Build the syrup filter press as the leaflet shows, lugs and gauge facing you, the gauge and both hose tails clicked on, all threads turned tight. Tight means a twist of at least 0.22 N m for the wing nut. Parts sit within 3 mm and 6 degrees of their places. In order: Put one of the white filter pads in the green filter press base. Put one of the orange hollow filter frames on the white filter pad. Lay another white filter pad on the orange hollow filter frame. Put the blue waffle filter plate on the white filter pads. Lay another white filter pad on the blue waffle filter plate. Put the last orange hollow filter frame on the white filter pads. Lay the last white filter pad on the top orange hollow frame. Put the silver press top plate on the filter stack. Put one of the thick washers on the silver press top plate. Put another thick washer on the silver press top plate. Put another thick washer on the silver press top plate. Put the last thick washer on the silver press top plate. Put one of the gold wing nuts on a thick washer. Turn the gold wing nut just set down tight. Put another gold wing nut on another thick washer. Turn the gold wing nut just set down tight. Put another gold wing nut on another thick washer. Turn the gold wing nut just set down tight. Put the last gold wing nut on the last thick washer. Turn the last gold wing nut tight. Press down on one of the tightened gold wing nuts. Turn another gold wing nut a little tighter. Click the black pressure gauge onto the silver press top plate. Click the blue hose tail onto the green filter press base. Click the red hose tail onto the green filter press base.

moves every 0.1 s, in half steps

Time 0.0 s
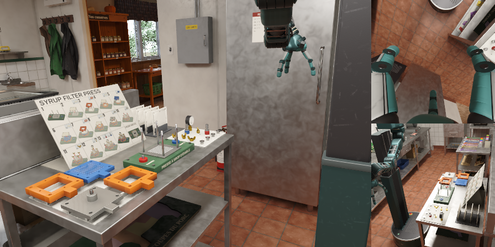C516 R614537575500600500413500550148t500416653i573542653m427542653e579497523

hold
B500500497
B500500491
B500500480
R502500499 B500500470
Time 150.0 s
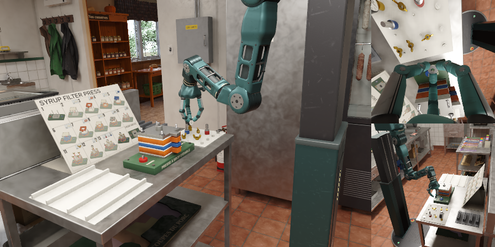C516 R495578550499600499528499404017t500484652i514508652m485509652e545549493

R392440439498470501500
R390446440498468501500
R391464444500470500500
R397482450500472500500
R421498463501478502500
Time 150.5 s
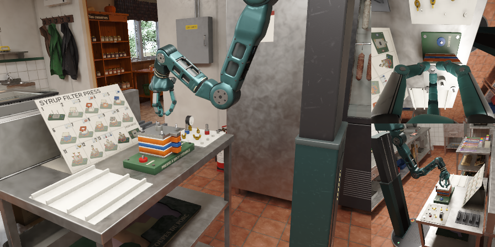C516 R468568536500600499552499415016t500484652i514508652m485509652e529545496

R447506476501486502500
R476506490501494502500
R493502497i491495496m509494495
hold
hold
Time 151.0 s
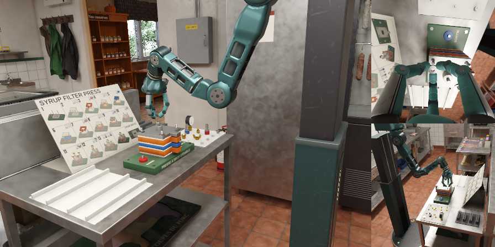C516 R463569534499600500556500417017t500484652i514508652m485508652e526544496

hold
R501504502
R501508502
R503510501
R501510502501500502500i491494495m509493495
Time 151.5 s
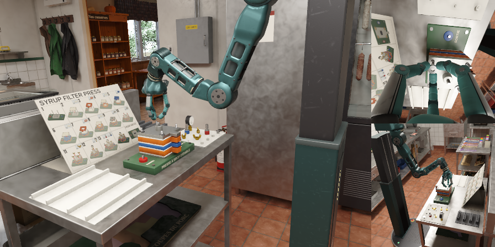C516 R463571534499600500556500417017t500484652i514508652m485508652e527544495

R501510502
R500510500i491494495m509493495
R500510500m509493495
R500510500m509493495
R500510500m509493495
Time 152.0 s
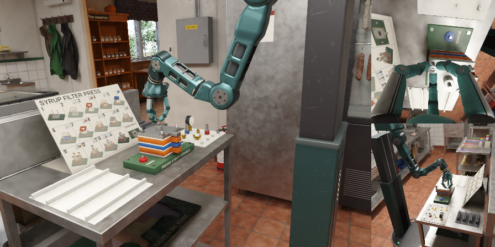C516 R463573534499600500556501417017t500484652i514508652m485508652e528545495

R500510500i491494496m509493495
R500510500i492494496m509493495
R500510500i492494496m509493495
R500510500i491494495m509493495
R500510500i491494495m509493495
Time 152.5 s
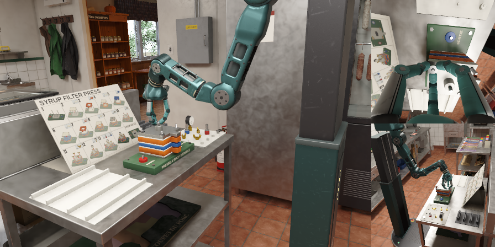C516 R463576534499600500556501417017t500484652i514508652m485508652e529545494

Ri491494495m509493495
Ri492494495m509493495
Ri492494495m509493495
Ri492494496m509493495
Rt500506497i493495497m507494496
